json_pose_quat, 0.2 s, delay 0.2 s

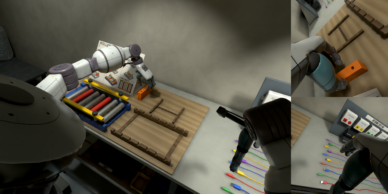R 636 -256 320, 0 0 -100, 100 0 0, 119, tips 21 -14 152, 30 130 154, 6 130 155. L 907 465 99, 15 16 -97, -26 96 12, 40, tips 21 -27 153, 30 -88 155, 6 -88 154. Base. Camera 128 -288 795, 59 55 -59, 72 -70 6
{"right": {"position": [0.636, -0.256, 0.320], "rotation": [0.000, 0.707, 0.707, 0.000], "gripper": 0.119, "thumb": [0.021, -0.014, 0.152], "index": [0.030, 0.130, 0.154], "middle": [0.006, 0.130, 0.155]}, "left": {"position": [0.907, 0.465, 0.099], "rotation": [0.087, -0.125, 0.986, 0.070], "gripper": 0.040, "thumb": [0.021, -0.027, 0.153], "index": [0.030, -0.088, 0.155], "middle": [0.006, -0.088, 0.154]}, "base": [0.000, 0.000, 0.000]}

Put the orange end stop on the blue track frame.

{"right": {"position": [0.635, -0.256, 0.320]}, "left": {"position": [0.906, 0.466, 0.093], "rotation": [0.090, -0.125, 0.986, 0.071], "gripper": 0.041}}
